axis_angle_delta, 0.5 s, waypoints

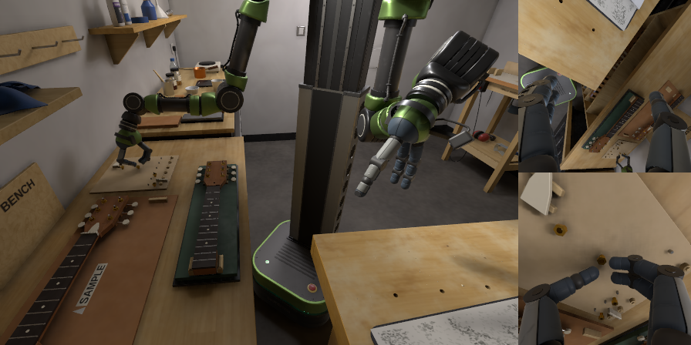R 467 -537 27, -1 9 -100, -99 11 2, 13, tips 0 -16 129, 12 14 130, -12 15 131. L 441 323 274, 27 -9 -96, 91 -31 29, 126, tips 0 75 145, 12 -74 147, -12 -74 147. Base. Camera 880 360 557, -67 -49 -56, -58 81 -2

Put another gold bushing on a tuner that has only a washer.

right position: 0.1 -0.1 -0.8; gripper: 1.3; thumb: 0.0 0.0 0.0; index: 0.0 0.0 0.0; middle: 0.0 0.0 0.0
left position: 0.0 0.0 0.0
base: 0.0 0.0 0.0
